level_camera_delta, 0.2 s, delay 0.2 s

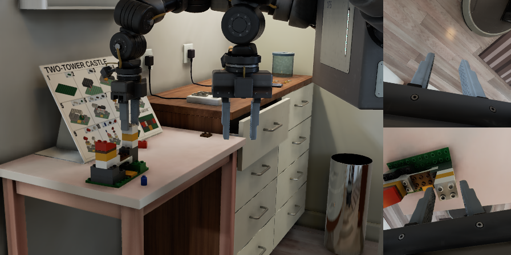R -160 315 1323, 0 100 0, 40 0 92, 41. L 97 244 963, 0 100 0, 100 0 2, 41. Base. Camera 441, 0 24 97, 100 -1 0

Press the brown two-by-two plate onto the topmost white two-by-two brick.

R520427523500525500507 L500500500 B500500500
